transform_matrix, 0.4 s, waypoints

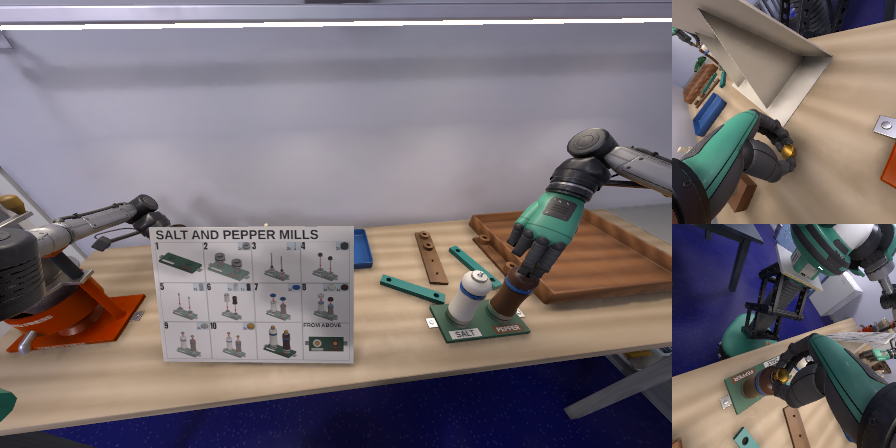R 493 -281 177, -1 -2 -100, -82 57 0, 18, tips 15 30 124, 23 63 125, 6 63 125, -10 40 65, -21 39 58. L 430 510 15, 0 0 -100, 22 98 0, 15, tips 15 -30 125, 24 -61 125, 6 -59 124, -10 -43 56, -22 -42 51. Base. Camera 122 19 510, 78 19 -60, 22 -98 -2
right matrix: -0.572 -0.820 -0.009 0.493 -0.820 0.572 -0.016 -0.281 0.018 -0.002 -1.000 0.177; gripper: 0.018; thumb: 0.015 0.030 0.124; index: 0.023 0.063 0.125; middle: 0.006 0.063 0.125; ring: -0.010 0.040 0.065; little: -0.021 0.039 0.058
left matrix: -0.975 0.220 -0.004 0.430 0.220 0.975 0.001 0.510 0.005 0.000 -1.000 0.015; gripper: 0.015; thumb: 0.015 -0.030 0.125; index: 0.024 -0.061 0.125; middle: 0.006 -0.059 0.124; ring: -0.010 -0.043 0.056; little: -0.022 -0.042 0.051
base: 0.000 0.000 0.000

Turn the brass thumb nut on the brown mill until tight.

right matrix: -0.801 -0.599 -0.005 0.494 -0.599 0.801 -0.022 -0.281 0.017 -0.015 -1.000 0.176; gripper: 0.000; thumb: 0.018 0.061 0.111; index: 0.021 0.048 0.120; middle: 0.005 0.046 0.118; ring: -0.010 0.040 0.060; little: -0.020 0.039 0.054
left matrix: -0.976 0.220 -0.003 0.430 0.220 0.975 -0.008 0.510 0.001 -0.009 -1.000 0.014; gripper: 0.000; thumb: 0.017 -0.041 0.122; index: 0.022 -0.054 0.122; middle: 0.006 -0.055 0.123
base: 0.000 -0.001 0.000
